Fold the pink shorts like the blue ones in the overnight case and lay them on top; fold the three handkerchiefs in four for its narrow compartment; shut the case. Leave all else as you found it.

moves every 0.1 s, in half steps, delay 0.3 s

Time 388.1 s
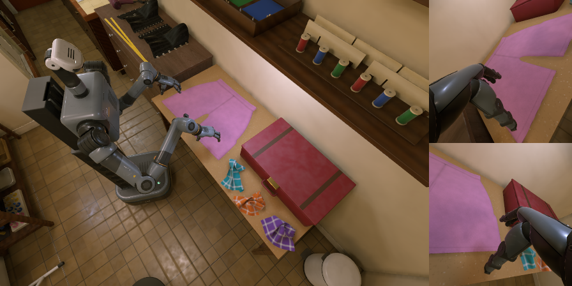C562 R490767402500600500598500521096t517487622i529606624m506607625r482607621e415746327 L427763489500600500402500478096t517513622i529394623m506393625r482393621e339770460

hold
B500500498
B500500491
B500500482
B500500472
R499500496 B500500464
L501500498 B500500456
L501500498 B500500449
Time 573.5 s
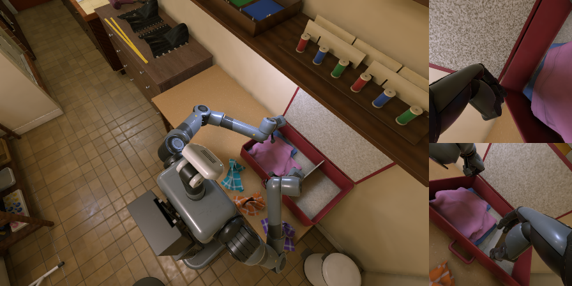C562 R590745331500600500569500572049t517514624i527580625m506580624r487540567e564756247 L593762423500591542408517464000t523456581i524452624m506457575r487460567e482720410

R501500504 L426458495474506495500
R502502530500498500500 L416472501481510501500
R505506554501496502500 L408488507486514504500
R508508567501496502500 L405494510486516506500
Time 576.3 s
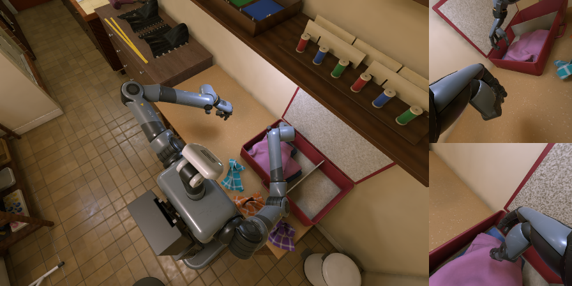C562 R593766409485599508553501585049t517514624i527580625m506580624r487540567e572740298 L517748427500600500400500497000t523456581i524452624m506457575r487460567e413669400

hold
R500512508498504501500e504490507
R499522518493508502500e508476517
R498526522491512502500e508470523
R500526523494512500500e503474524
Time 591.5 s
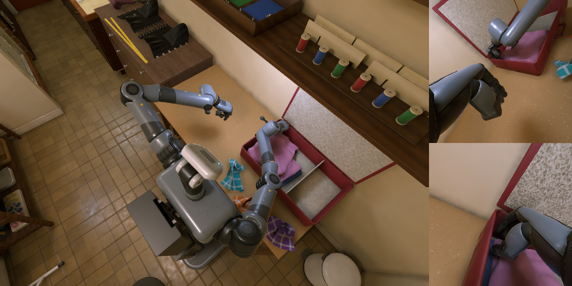C562 R603784427505598519588486545030t517523624i526570625m506568624r487540566e561725320 L517748426500600500400500497000t523456581i524452624m506457575r487460567e413669400

R503472497
R502460494m500501501
R500456492m500497500
R498456491m500496500
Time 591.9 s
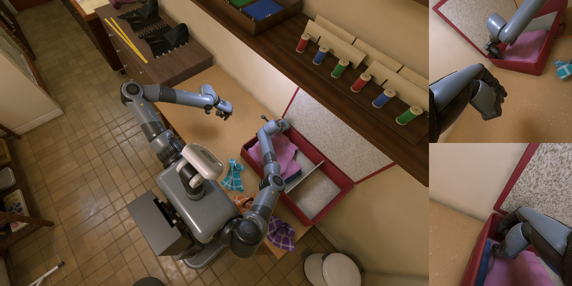C562 R604780427506598519589486545032t517523624i526570625m506574624r487540566e564724318 L517748426500600500400500497000t523456581i524452624m506457575r487460567e413669400

R500454492m500496500
R500458485
R494466457496496499500m500499500
R489474422494492500500
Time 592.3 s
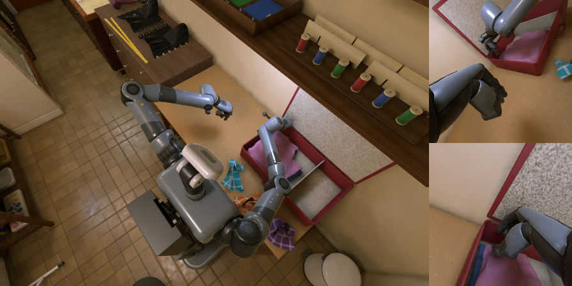C562 R604771425505598519588487545031t517524624i526570625m506572625r487540566e569723315 L517748426500600500400500497000t523456581i524452624m506457575r487460567e413669400

R488478405493490502500
R489480403495490503500
R486480404493490502500
R486480406491490502500e535504416
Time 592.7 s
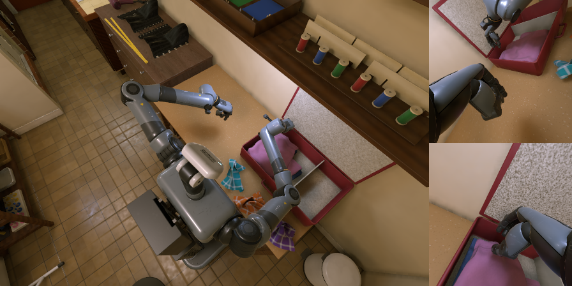C562 R602763414505599516587487548030t517524624i526570625m506570625r487540566e578724305 L517748427500600500400500497000t523456581i524452624m506457575r487460567e413669400

R485480408491490502500e530498417
R486480406493490502500e524498417
R486482404493490502500e518496416
R486480404493490502500e514490417
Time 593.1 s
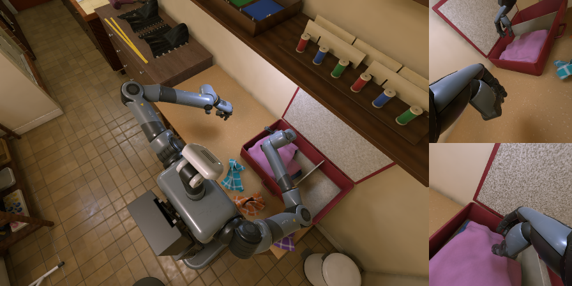C562 R599759393504599513583490555030t517524624i526570625m506570625r487540566e587728285 L517748426500600500400500497000t523456581i524452624m506457575r487460567e413669400

R486480404491492502500
R486480404491490502500
R488480407493490502500
R486480406493490502500
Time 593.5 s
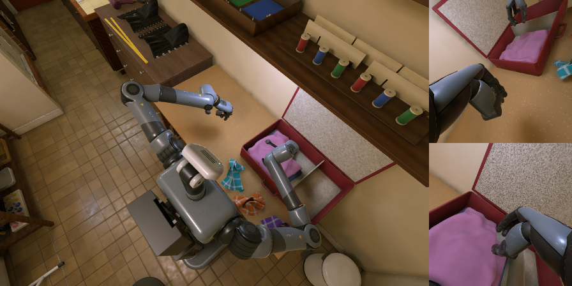C562 R596754372502600509578493562030t517524624i526570625m506570625r487540566e592727267 L517748426500600500400500497000t523456581i524452624m506457575r487460567e413669400

R486482406491490502500
R486482411493492502500
R490486435495494503500e488458434
R492492464495494503500e487500467
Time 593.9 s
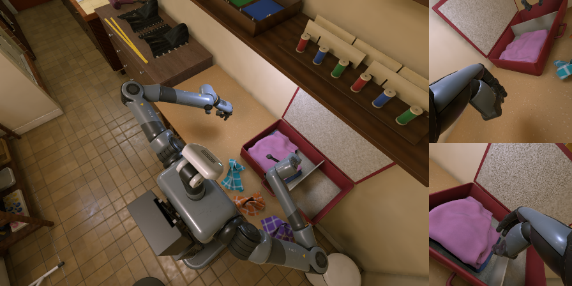C562 R593749351501600505574496567030t517524624i526570625m506570625r487540566e592723247 L517748426500600500400500497000t523456581i524452624m506457575r487460567e413669400

R495492476496496501500e468580495
R497492476498496499500e438648528
R500492471498498499500e407672556
R499494466e389658580
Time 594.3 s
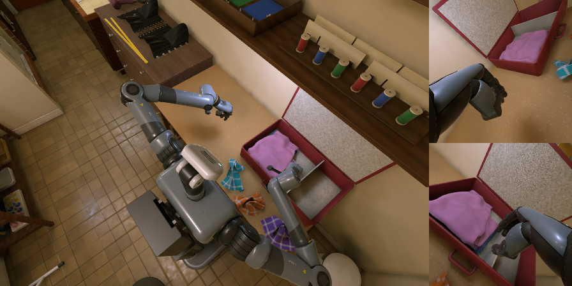C562 R591746338501600501570499571030t517524624i526570625m506570625r487540566e589718232 L517748426500600500400500497000t523456581i524452624m506457575r487460567e413669400

R498500472496500501500e410604572
R498504487496500501500e457544540
R501502498
hold
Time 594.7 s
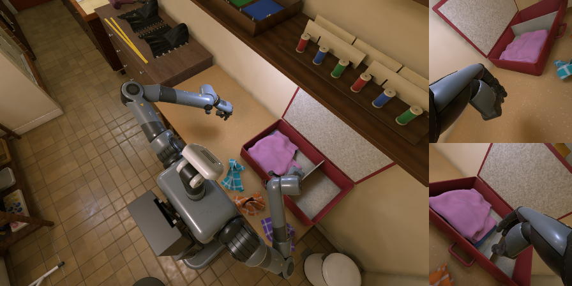C562 R590745332500600501569499572030t517524624i526570625m506570625r487540566e570751242 L517748426500600500400500497000t523456581i524452624m506457575r487460567e413669400

hold
hold
hold
hold
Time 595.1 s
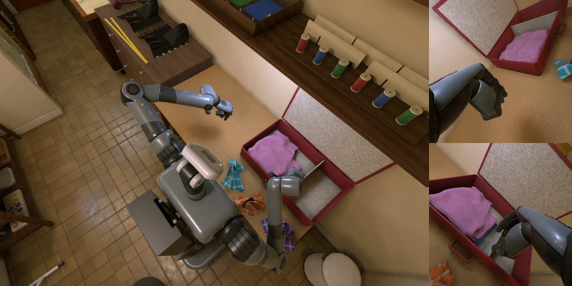C562 R590745331500600499569501572030t517524624i526570625m506570625r487540566e565756247 L517748426500600500400500497000t523456581i524452624m506457575r487460567e413669400

L500500500e495510503
hold
hold
hold
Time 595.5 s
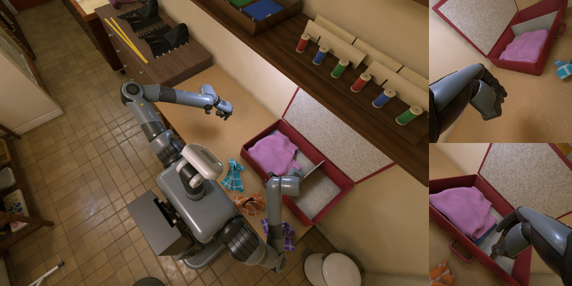C562 R590745331500600499569501572030t517524624i526570625m506570625r487540566e565756247 L517748427500600500400500497000t523456581i524452624m506457575r487460567e413669400

hold
Le495508503
L501500498498500499500
L503498497499500498500
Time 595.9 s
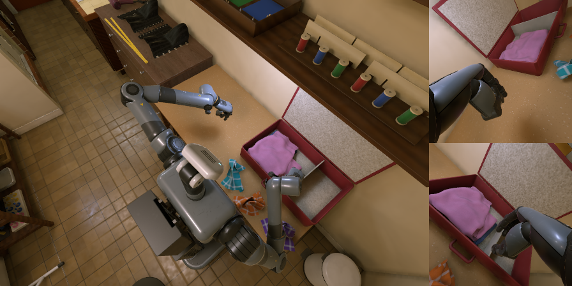C562 R590745331500600499569501572030t517524624i526570625m506570625r487540566e565756247 L517748426500600500400500497000t523456581i524452624m506457575r487460567e412671400

hold
hold
L500500500e495508503
Le496510501
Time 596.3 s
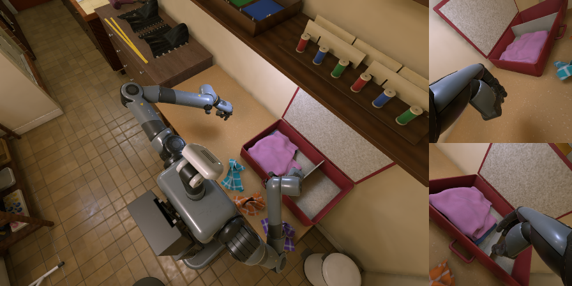C562 R590745331500600499569501572030t517524624i526570625m506570625r487540566e565756247 L517748426501600500400501497000t523456581i524452624m506457575r487460567e412672400

hold
L501502498
Le497506503
L501500498498500499500
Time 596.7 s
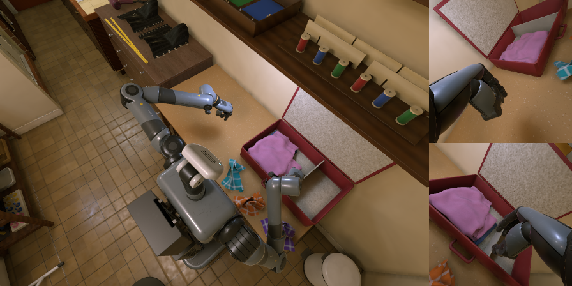C562 R590745331500600499569501572030t517524624i526570625m506570625r487540566e565756247 L517748427501600500400501498000t523456581i524452624m506457575r487460567e411673400

L502498499
L501502498e498508501
Le496512501
L502498499
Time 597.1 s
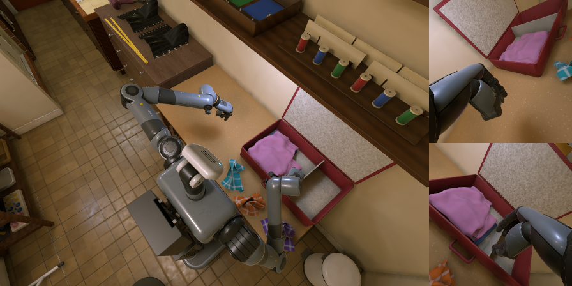C562 R590745331500600499569501572030t517524624i526570625m506570625r487540566e565756247 L517748426500600500400500497000t523456581i524452624m506457575r487460567e411674400

L501500498
hold
hold
Re485512516
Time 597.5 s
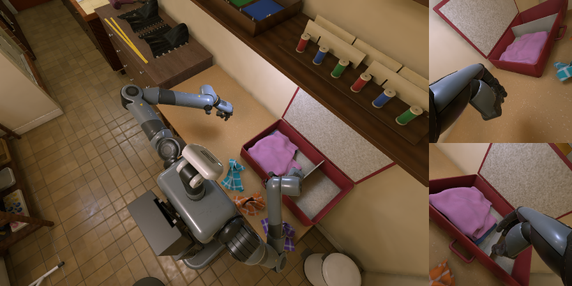C562 R590745331500600499569501572030t517524624i526570625m506570625r487540566e565757247 L517748426500600500400500497000t523456581i524452624m506457575r487460567e411675400

Lt500499503i500496501m500500501
Lt499504521i502479504m500497515
Lt496524539i504458503m500485535
Lt495548537i505450499m500454545
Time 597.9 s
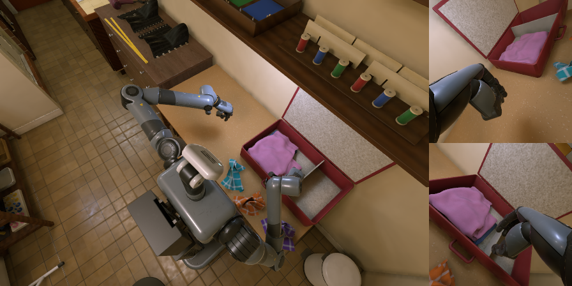C562 R590745331500600500569500572030t517524624i526570625m506570625r487540566e564758249 L517748426500600500400500497000t523456581i524452624m506457575r487460567e411675400

Lt496549520i503466497m500442532
Li502481495m500458512
Lt499515498i501493498m500477501
Lt499507498
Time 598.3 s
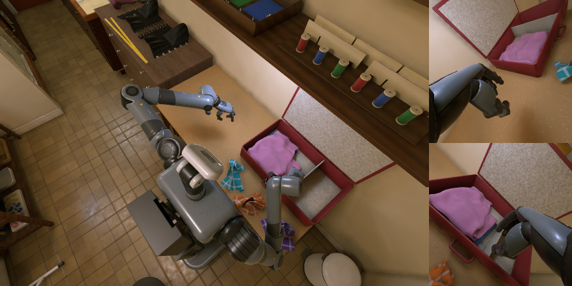C562 R590745331500600499569501572030t517524624i526570625m506570625r487540566e563758249 L517748426500600500400500497055t519488624i528405627m506428620r487460567e411675400

Lm500495500
hold
B494500503
B480500511
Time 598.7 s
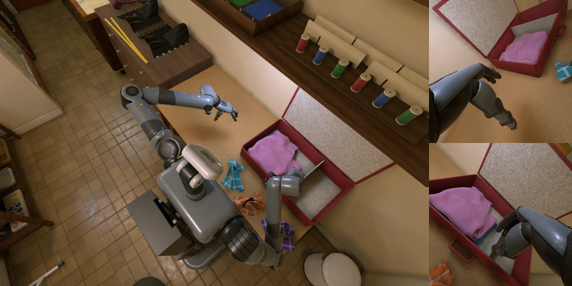C562 R590745331500600499569501572030t517524624i526570625m506570625r487540566e563758249 L517748426500600500400500497096t517512622i529394623m506394625r487460567e411675400

B465499520
B455499526
L487494494 B451499527
B457499524
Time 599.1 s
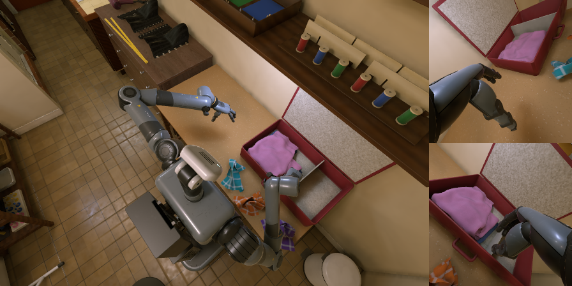C562 R586746330499600499568501574030t517524624i526570625m506570625r487540566e561758248 L512749424500600499400500495096t517513622i529394623m506393625r487460567e407675397

L506502502 B468499519
L511504505 B485500508
hold
hold
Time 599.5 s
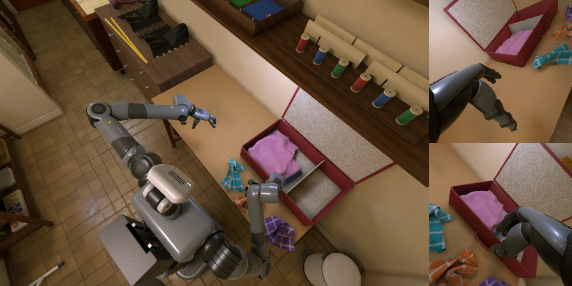C562 R566744325500600500561500579030t517524624i526570625m506570625r487540566e549758242 L484747412501600500401501487096t517513622i529394623m506393625r487460567e384675378

hold
hold
hold
hold
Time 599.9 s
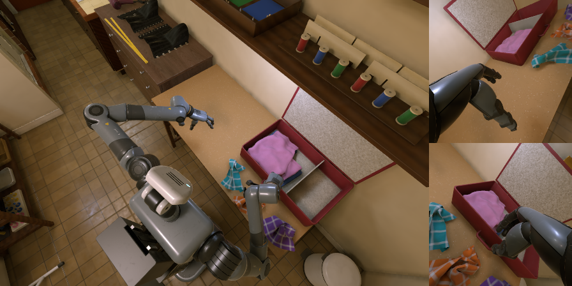C562 R566745325500600499561501579030t517524624i526570625m506570625r487540566e547758241 L483748412500600500401500487096t517513622i529394623m506393625r487460567e380675374

hold
hold
hold
hold
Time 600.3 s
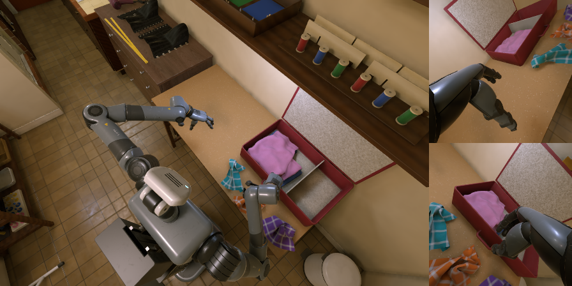C562 R565745324500600499561500579030t517524624i526570625m506570625r487540566e547758240 L483748411500600500401500487096t517513622i529394623m506393625r487460567e380675375

hold
hold
hold
hold
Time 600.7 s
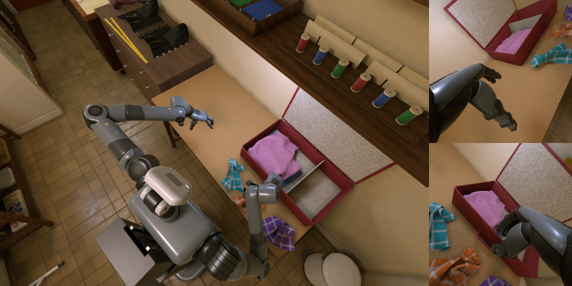C562 R565745324500600499561501579030t517524624i526570625m506570625r487540566e547758241 L483748411500600500401500487096t517513622i529394623m506393625r487460567e380675375

hold
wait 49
L501504498503502505500
L501508496504506509500
L502512494505508512500
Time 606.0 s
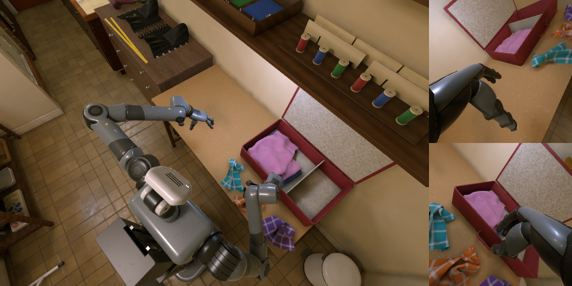C562 R565745324500600499561501579030t517524624i526570625m506570625r487540566e547758241 L483748412500600500401500487096t517513622i529394623m506393625r487460567e380675375

L502514492506510514500
L503518490510514517500
L506522487511516520500e529492523
L511526482510518522500e533498528
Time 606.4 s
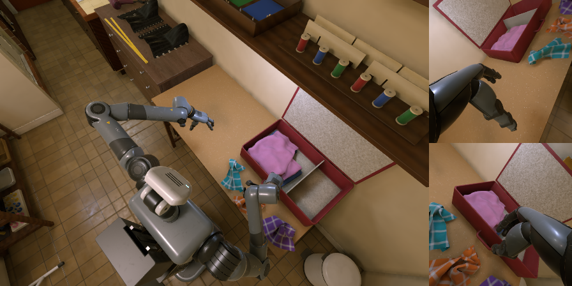C562 R565745324500600499561501579030t517524624i526570625m506570625r487540566e547758241 L483750411493600503401493491096t517513622i529394623m506393625r487460567e382674376

L514530475510522522500
L520532468511524520500
R501500498 L526536462511526520500e550512535
L532538455511526520500e551526538
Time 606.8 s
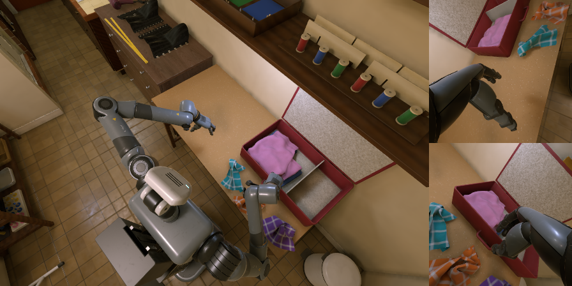C562 R565745324500600499561500579030t517524624i526570625m506570625r487540566e547758241 L484755408479597512402478503096t517513622i529394623m506393625r487460567e388672381

L537540446508528515500e552536536
L542540435507530510500e553546534
L545538426507528506500e551560532
L549534418504524499500e547570526
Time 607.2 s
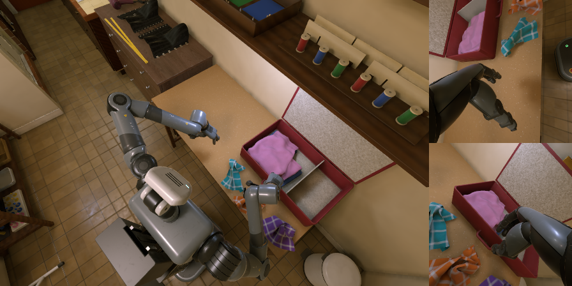C562 R565745324500600499561501579030t517524624i526570625m506570625r487540566e547758240 L490763399468591526409463519096t517513622i529394623m506393625r487460567e399674389

L553528411502522494500e542584521
Re501500502 L554520409499518489500e536596511
R499500502 L554510409496512484500e531604501
L551498417495504480500e519606491
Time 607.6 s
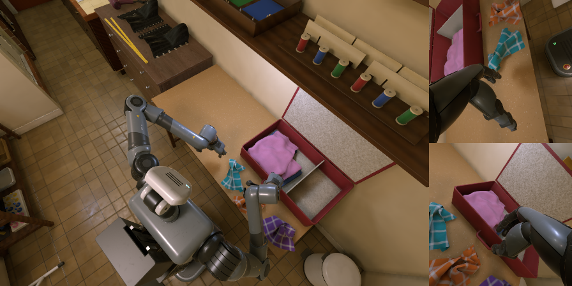C562 R565745324500600499561501579030t517524624i526570625m506570625r487540566e547758240 L501771383472589535415460535096t517513622i529394623m506393625r487460567e411687396

L547486424492498477500e512612479
L543476438490490476500e505612468
L536470456490482476500e498610456
L528468475488476478500e490606447
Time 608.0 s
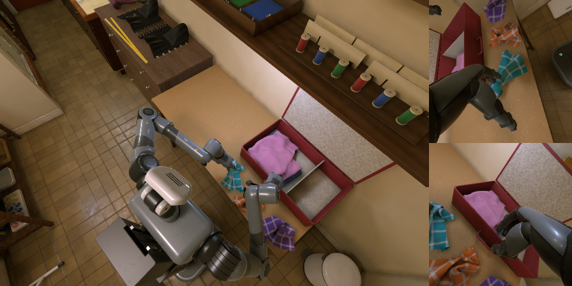C562 R565745325500600499561501579030t517524624i526570625m506570625r487540566e547758241 L513772364486593534413472541096t517513622i529394623m506393625r487460567e418709397

L518468495487470480500e484596441
L509470513487464480500e480590432
L496474528488460484500e478580427
L484482539487458488500e478568425
